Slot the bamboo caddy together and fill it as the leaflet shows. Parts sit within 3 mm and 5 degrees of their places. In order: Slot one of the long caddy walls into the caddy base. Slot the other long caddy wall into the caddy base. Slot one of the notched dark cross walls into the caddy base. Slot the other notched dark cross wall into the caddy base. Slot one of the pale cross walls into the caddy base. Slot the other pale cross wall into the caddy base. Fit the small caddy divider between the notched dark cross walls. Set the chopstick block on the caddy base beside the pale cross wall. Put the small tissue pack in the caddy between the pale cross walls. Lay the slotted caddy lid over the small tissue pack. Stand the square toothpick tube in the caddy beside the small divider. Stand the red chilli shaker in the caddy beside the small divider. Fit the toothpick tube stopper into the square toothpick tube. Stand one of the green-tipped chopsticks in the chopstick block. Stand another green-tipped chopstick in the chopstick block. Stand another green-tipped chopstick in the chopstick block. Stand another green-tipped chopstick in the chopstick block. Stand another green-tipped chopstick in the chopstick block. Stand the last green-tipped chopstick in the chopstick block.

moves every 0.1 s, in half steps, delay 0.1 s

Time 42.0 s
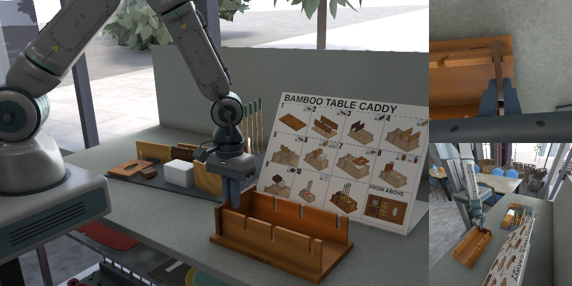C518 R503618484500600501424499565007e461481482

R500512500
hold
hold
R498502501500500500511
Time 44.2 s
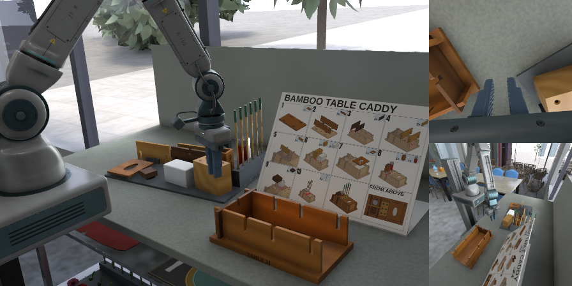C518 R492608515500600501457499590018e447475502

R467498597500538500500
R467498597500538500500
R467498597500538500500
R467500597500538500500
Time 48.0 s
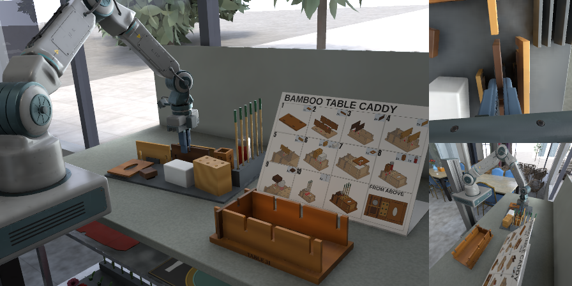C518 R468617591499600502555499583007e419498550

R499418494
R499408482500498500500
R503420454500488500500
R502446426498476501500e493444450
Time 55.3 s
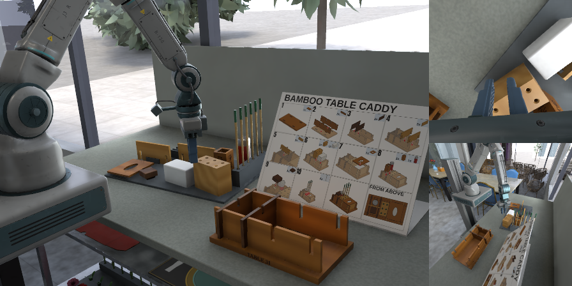C518 R476607542499600500485500599018e431476523

R442500598500530500500
R442500598500530500503
R444498597502528499500
R444498597503528501500
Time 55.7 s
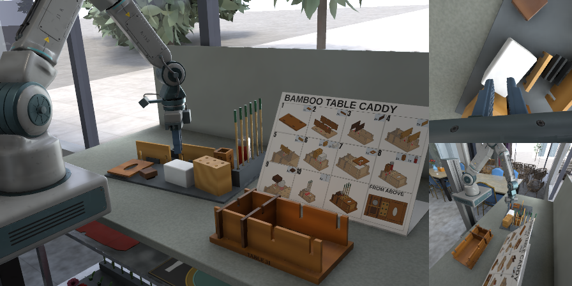C518 R464607563499600500506500600021e418479534

R442498598501530502500
R442498598500530500500
R442498598502528499500
R444498597502528499500
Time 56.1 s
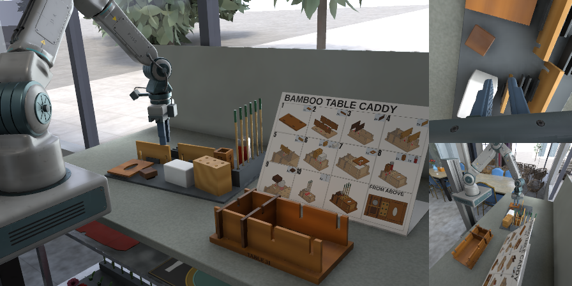C518 R451607584499600500527500596021e406484543

R444498597500530500500
R444500597501530502500
R447502590503526501500
R456504578502524499500
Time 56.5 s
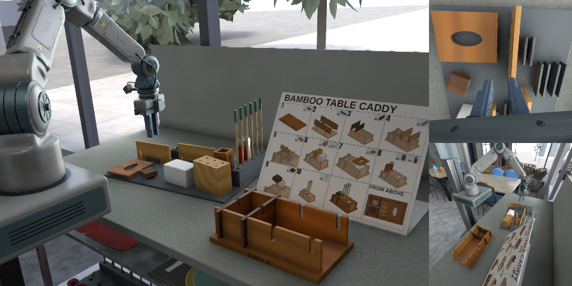C518 R439606604498600500547500588021e396492550

R472516550500516500500
R486528523
R497522507
hold
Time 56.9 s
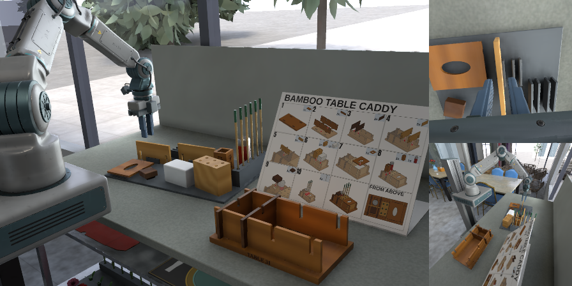C518 R434610613499600500555501583021e392500555

hold
hold
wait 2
R500512496e493508504
R501526495
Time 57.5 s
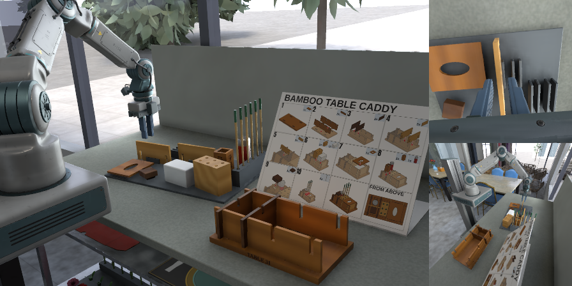C518 R434611613499600501555500583021e392500556

R500534496
R501534497
R500532500
R500526500
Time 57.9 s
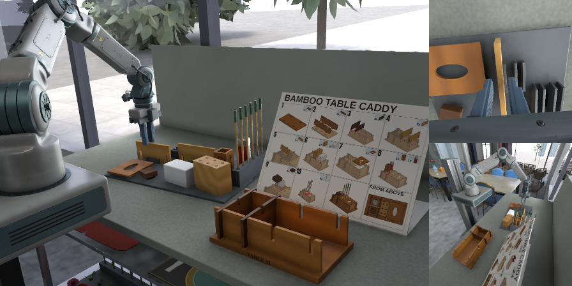C518 R434617612498600500555500583021e392504558

R500514500
hold
R500500500
R500500500500500500479
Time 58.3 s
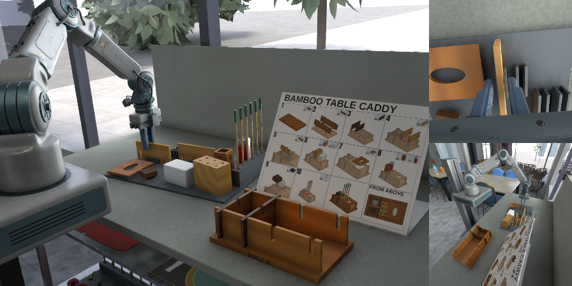C518 R434621613498600501555500583021e392506559

hold
hold
hold
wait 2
R500484500
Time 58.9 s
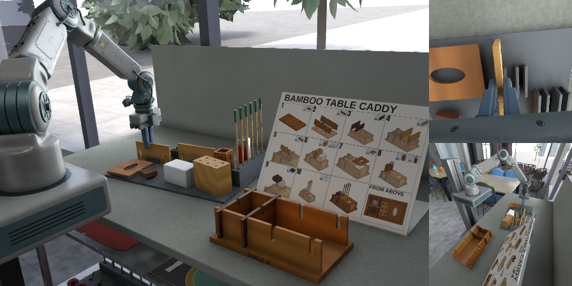C518 R433621613498600500555500583007e392506559

R502466499
R505452490500498500500
R514448477500494500500
R531452451500486500500
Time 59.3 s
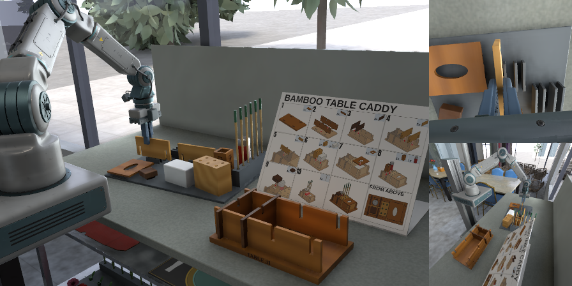C518 R434615612499600501555500584007e392502557

R547458427500478500500
R555460413500476500500
R556460410497476499500
R557462409497474499500
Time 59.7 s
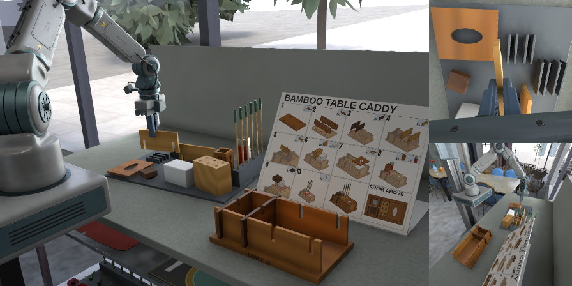C518 R443605598499600501543499590007e397490549

R557464409499474498500
R559468408500474500500
R559470408498474501500e535464453
R558476407498474501500
